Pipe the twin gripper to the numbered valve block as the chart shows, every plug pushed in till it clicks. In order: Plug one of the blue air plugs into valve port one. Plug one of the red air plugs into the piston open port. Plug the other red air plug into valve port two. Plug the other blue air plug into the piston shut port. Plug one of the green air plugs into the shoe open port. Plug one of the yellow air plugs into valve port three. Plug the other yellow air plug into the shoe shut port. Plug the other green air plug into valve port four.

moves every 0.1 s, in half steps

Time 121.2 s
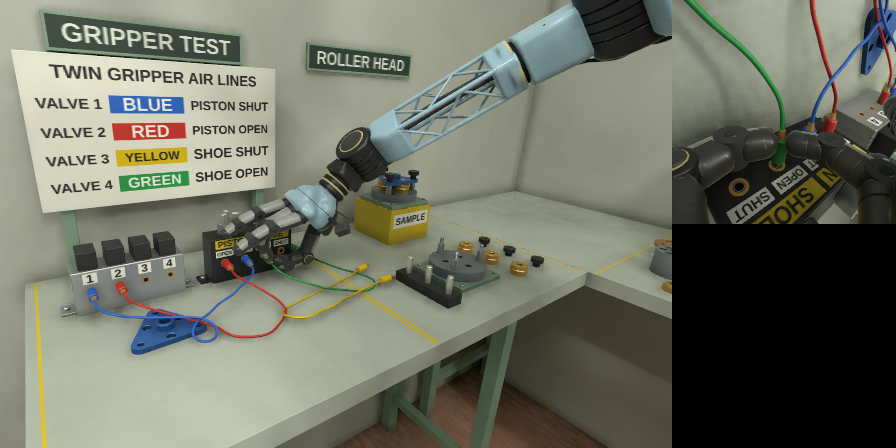C519 R477586431437573472446433449005t500482659i530595676m500511660r470595676e608471412

R491496513
R489498517
R488496519
R488496519
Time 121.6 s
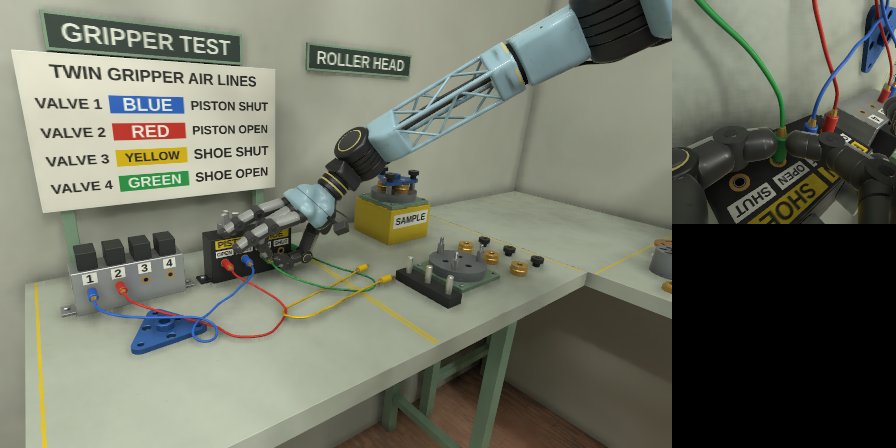C519 R476586432437573471446433449005t500482659i530595676m500511661r470595676e607472412

hold
hold
hold
R494496508t500512493m500483489
R495496504t500504498m500494497
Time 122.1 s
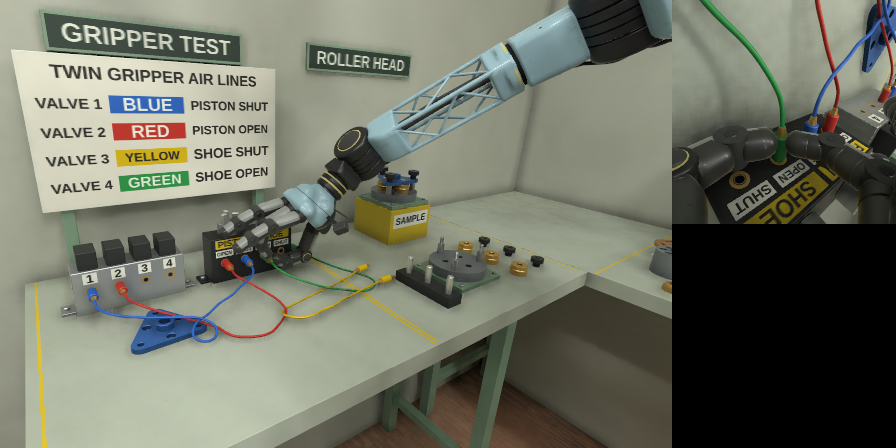C519 R476586433437573472447434448005t500482659i530595676m500511661r470595676e607473412

Rt500499500m500500501
Rm500501500
Rt500499500m500501500
R496500503499502497500t500499500m500502500
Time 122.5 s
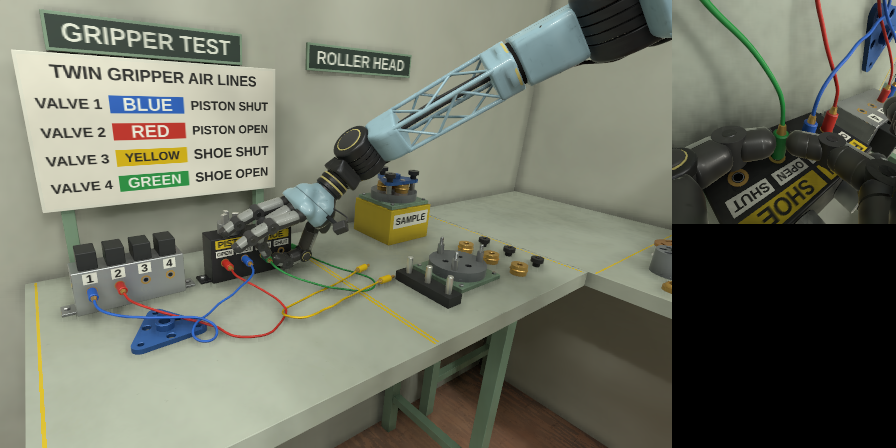C519 R476585433437573472447434447008t500481659i530595676m500512661r470593677e607472412

R501502498506502489500t500497500m500504500
R502502492513500480500t500494499i500510495m500508499r500509496
R503506486518500473500t500496499i500519489r500523487
R502508483521500473500t500500499i500520488m500504499r500521487
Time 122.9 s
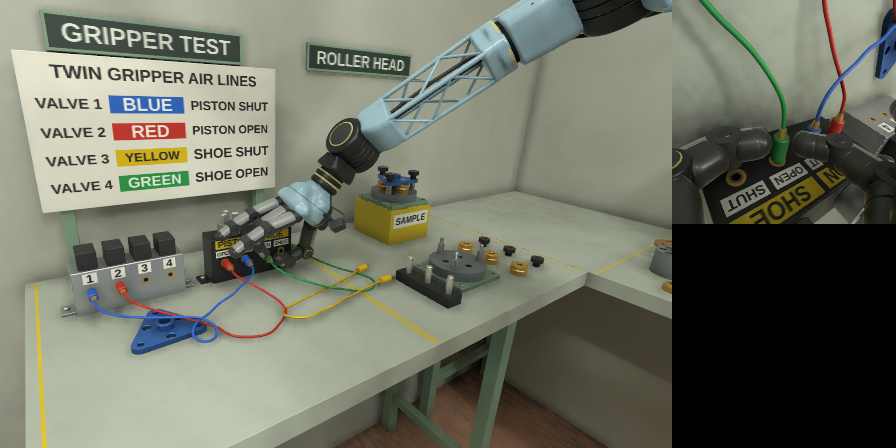C519 R476586432445581479441444442018t500477658i530603672m500518660r470603672e599461411

R504510484521500473500i500519487m500501500r500516489
R502508488520500474500i500513491m500499500r500510492
R501506494514500482500i500508494r500508493
Rt500501500i500504497
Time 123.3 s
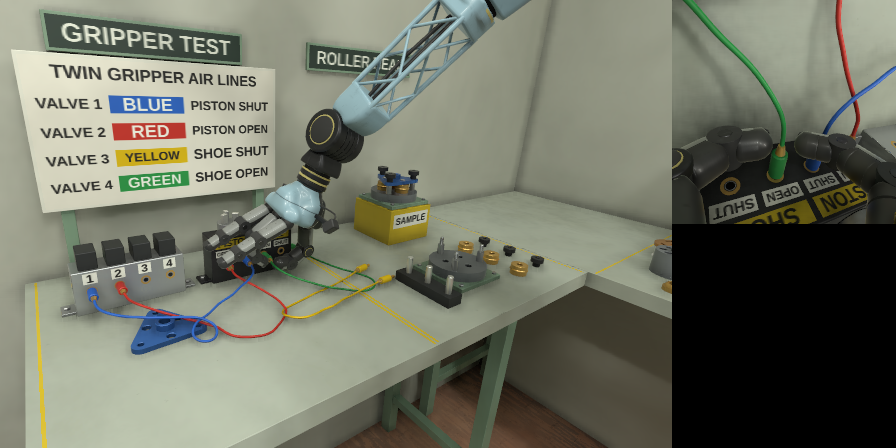C519 R477588430458590490433462436017t500478658i530623658m500519660r470621660e583446405

R504500502i500501499r500503497
Ri500502498
hold
R499500497
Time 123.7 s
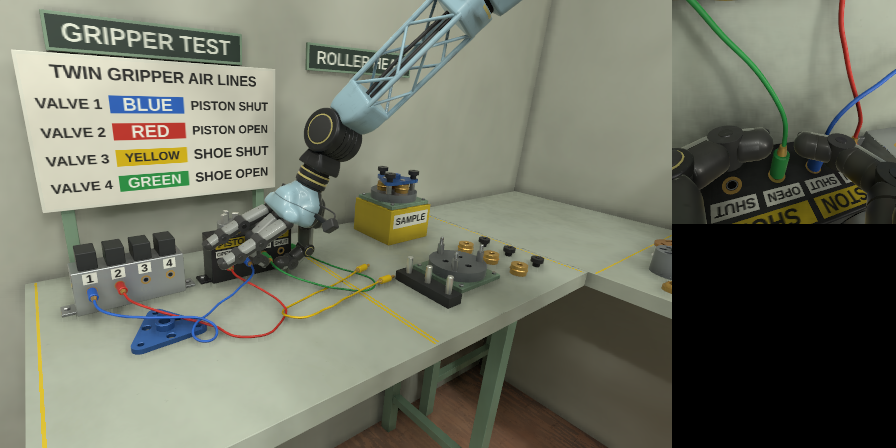C519 R477588430459591490433463436016t500479658i530623659m500518660r470624657e582445405

R499500497i500503497
hold
hold
hold
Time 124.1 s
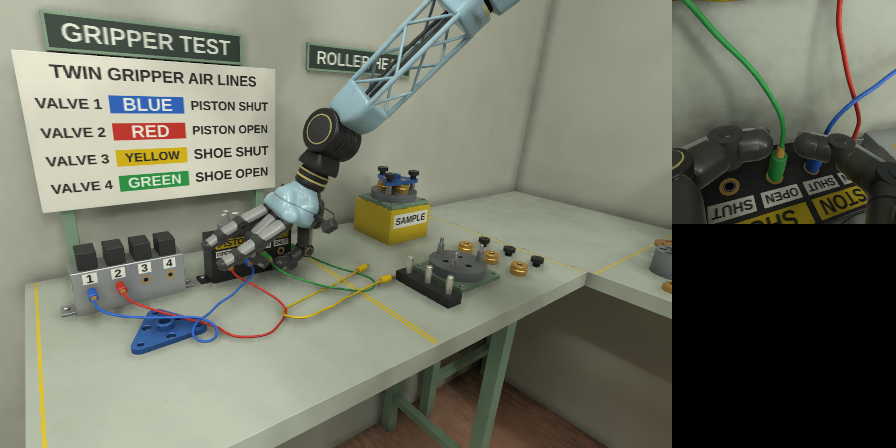C519 R477588429459591490433463436016t500479658i530622659m500518660r470624657e582445405

hold
Rt500503500i500502498m500497500
Rt500505500m500495500
hold
Rt500504500i500503497m500495500
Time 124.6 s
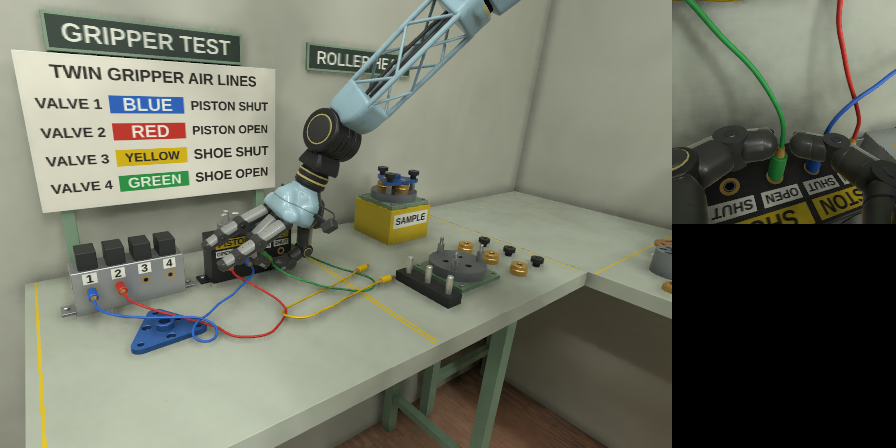C519 R477588429459591490433463436008t500483658i530621660m500514660r470624657e582445405

Rt500504500m500495500
Rt500499500m500495500
Rm500495500
Rt500500499m500499499
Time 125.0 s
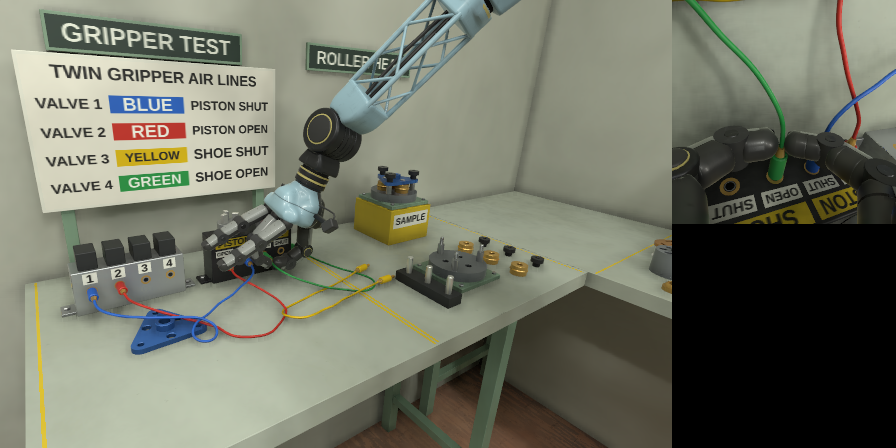C519 R477588429459591490433463436003t500483658i530621661m500510660r470624657e582445405

Rt500505498i500502498m500495497r500497503
Rt500507497i500497502m500493496r500493506
Ri500494505
R501498498499498502500i500493505r500492506
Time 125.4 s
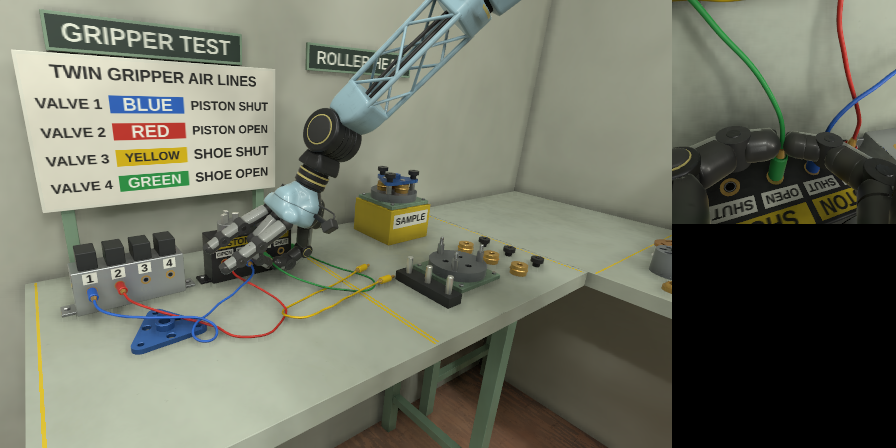C519 R477588429459591490433463436001t500485658i530614666m500509659r470618662e582445405

R500496500i500495504m500493496r500492506
R499496502i500496503r500492506
R498496504t500506497i500494504m500492496r500492505
R497496505i500497502m500491495r500492505
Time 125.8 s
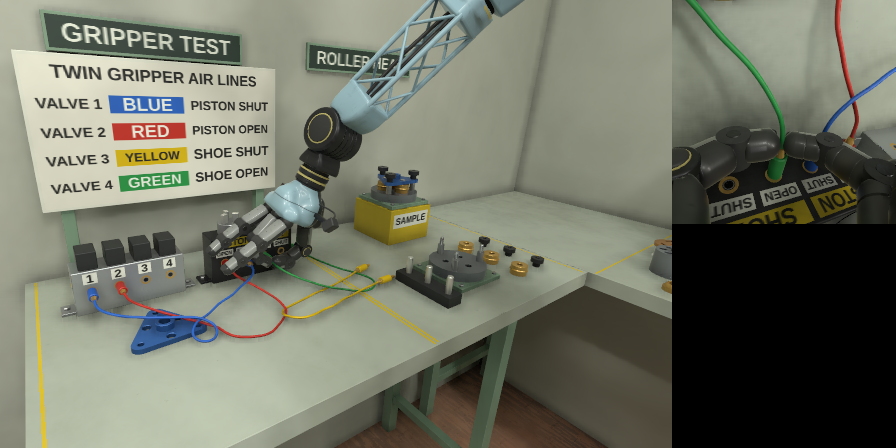C519 R477587429459591489434462435001t500485658i530608670m500509659r470608669e583445405

R496498507t500507496m500489494r500492505
R495498509t500508496i500499500m500488493r500492505
R493498510t500509495i500499501m500486492r500492504
R492498511t500510495i500498501m500485491r500495502
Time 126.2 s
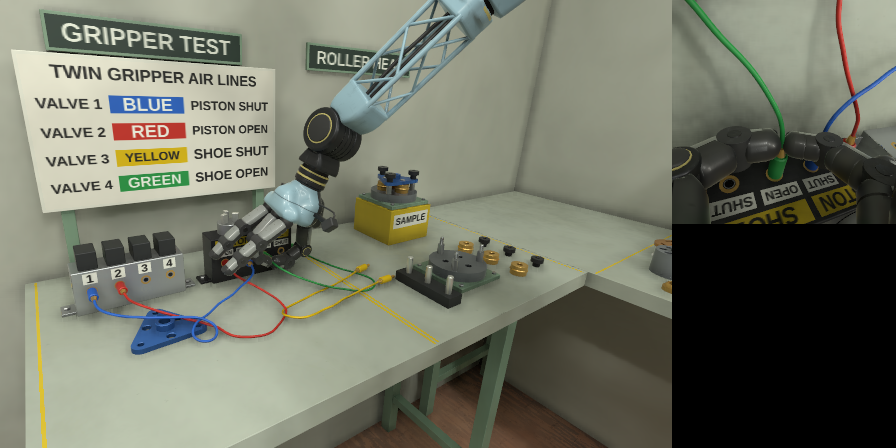C519 R476588430459590489434462436000t500485657i530607671m500509659r470599675e583446405

R491498513i500496502m500484491r500497501
R491496513i500498501r500497501
R490496515t500510495i500497501r500497501
Ri500497502
R492494511
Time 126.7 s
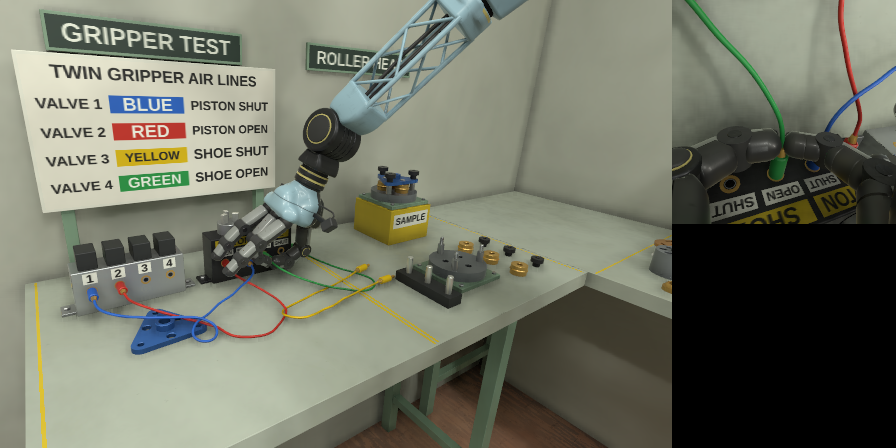C519 R476588430459591489433462436000t500486657i530602673m500509659r470595676e582447405

R496494507i500496502
R499494502i500499500
R504496497
R505496496t500511494i500499500m500484490
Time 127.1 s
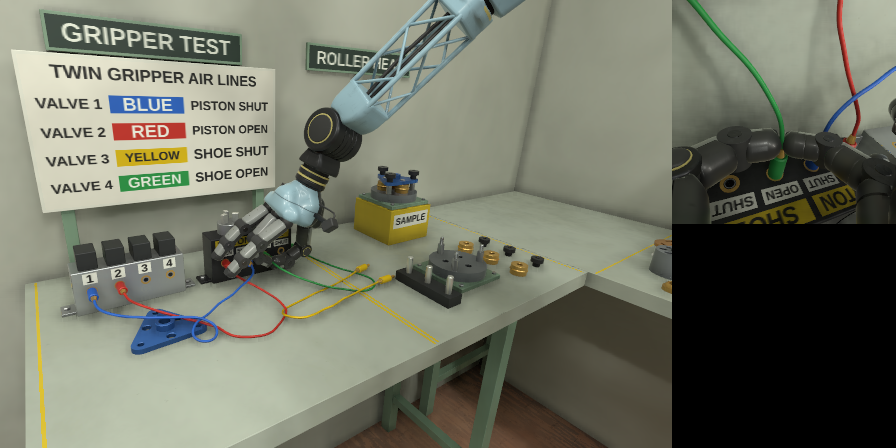C519 R477588430458590490434462436000t500486658i530600674m500509660r470595676e583445405

hold
R502498496i500497501
Ri500497501
Ri500497501
Rt500509495i500501499m500486492r500503499
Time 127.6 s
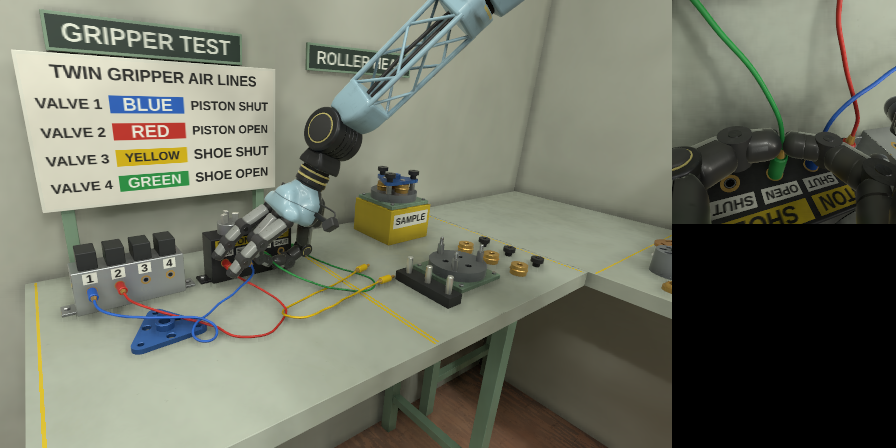C519 R477587430459590489434462435000t500486658i530595676m500509660r470595676e583445405

R501498498t500501498i500513493m500497496r500513493
Rt500493500i500521488m500509500r500524486
Rt500490501i500519489m500514501r500521487
Rt500490501i500516489m500515501r500516489
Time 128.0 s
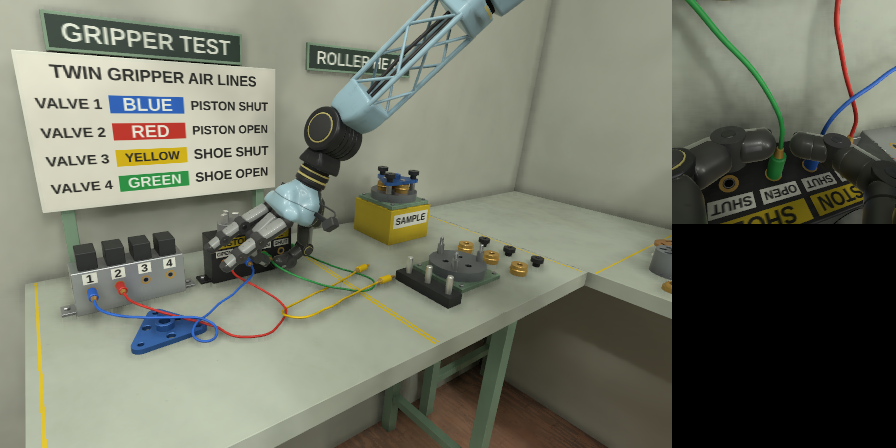C519 R477587429459590489434462435015t500479658i530615665m500518660r470617663e583445405

Rt500493500i500511491m500508501r500510492
R510494494t500497500
R521480486i500503497
R538468484500502500500i500505496r500501499
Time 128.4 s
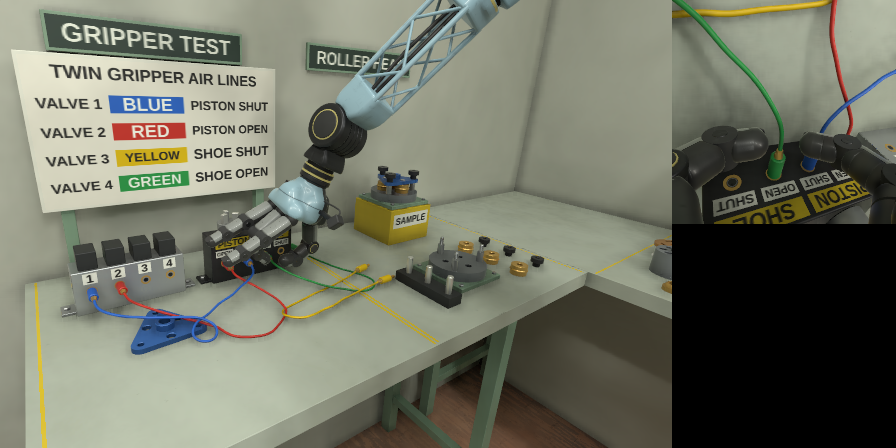C519 R480585428459590490434462435025t500475658i530621660m500523660r470625657e584442405

R551462488499508497500
R557470494498518495500i500503497
R553484498499532493500
R550496499498546490500
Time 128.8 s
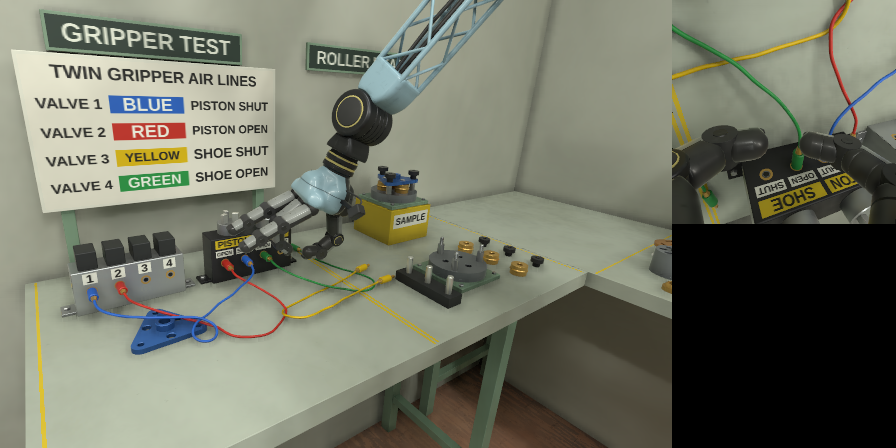C519 R491580427460592496422464448025t500475658i530625657m500523660r470625657e587429403

R551498502497556489500
R557498503495562488500
R562498503496568487500
R564498502494570486500
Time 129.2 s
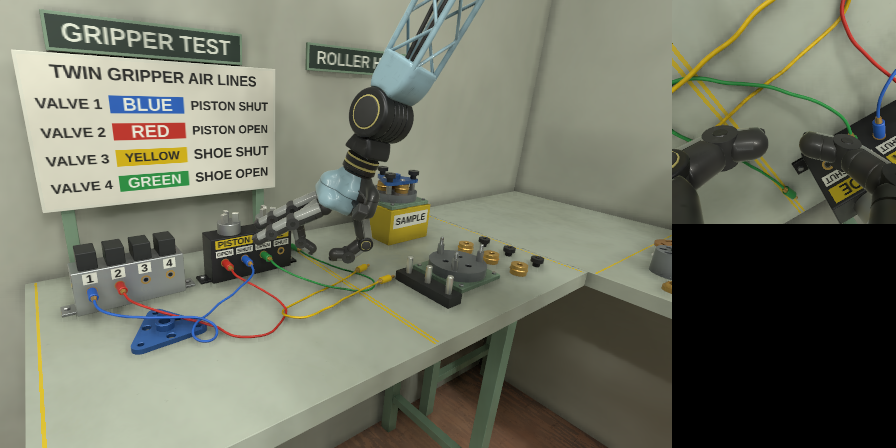C519 R503580428469595509405469491025t500475658i530625657m500523660r470625657e576415393

R563496501493570487500
R565496505490570488500
R563498504489570487500
R560500502488568489500
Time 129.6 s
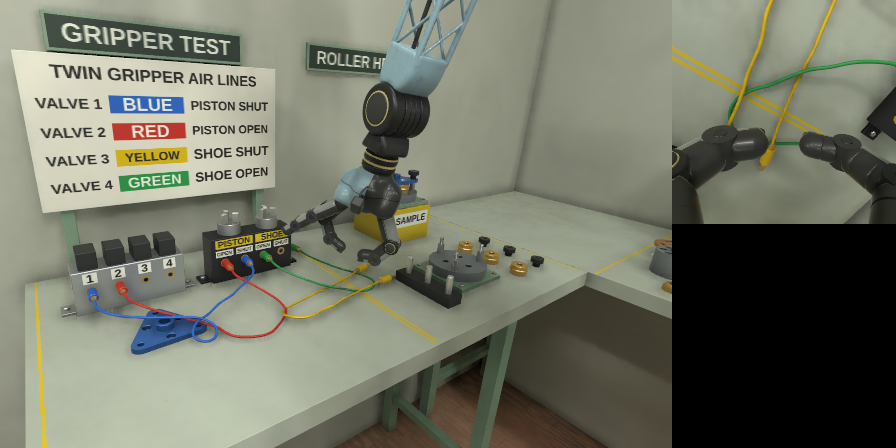C519 R517579428481597514411477541025t500475658i530625657m500523660r470625657e565408384

R554500501489562494500
R553502503492554498500
R552506500492546498500
R541514499495534497500
